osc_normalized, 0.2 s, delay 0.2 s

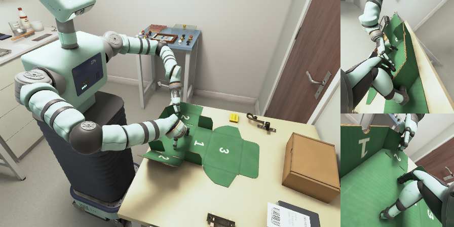R 535 -16 13, 2 3 -100, 18 98 3, 81, tips 13 -11 102, 18 89 104, 4 89 105. L 466 126 43, 13 -6 -99, -45 89 -11, 30, tips 13 -10 91, 13 -68 91, 5 -37 63. Base. Camera 700 -616 677, -26 73 -63, 94 35 1

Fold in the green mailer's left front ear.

[0.000, 0.000, 0.000, 0.000, 0.000, 0.000, -0.78, 0.000, 0.000, 0.000, 0.000, 0.000, 0.000, 0.000, 0.000, 0.000, -0.034, -0.164, -0.008, -0.022, 0.076, -0.111, 0.30, 0.000, 0.000, 0.000, 0.000, 0.000, 0.000, 0.000, 0.000, 0.000, 0.000, 0.000, 0.000]
